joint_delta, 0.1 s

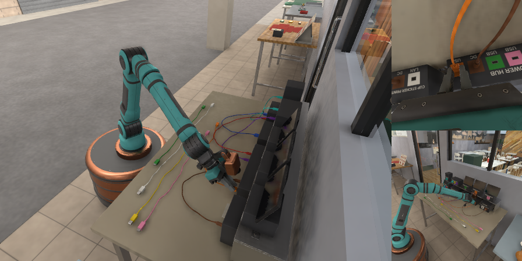R joints 42 20 94 45 31 -61, 795 -546 48, 72 -15 -68, 21 98 0, 15. Camera 773 -1183 783, -17 79 -60, 98 22 1

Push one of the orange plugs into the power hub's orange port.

R495510486497497507486
